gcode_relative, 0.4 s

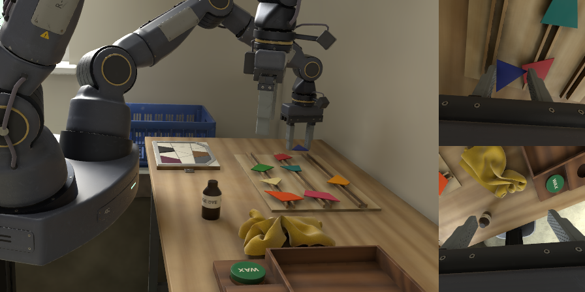R 445 -27 1046, 0 0 -100, 0 -100 0, 110. L 508 534 852, 0 0 -100, -86 -51 0, 48. Base. Camera 500 -893 1244, -15 95 -28, 98 17 7

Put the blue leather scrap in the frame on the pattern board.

T2 G91 G1 X-100.5 Y-30.4 Z1.1 A-0.5 B-0.1 C12.7 S45.7
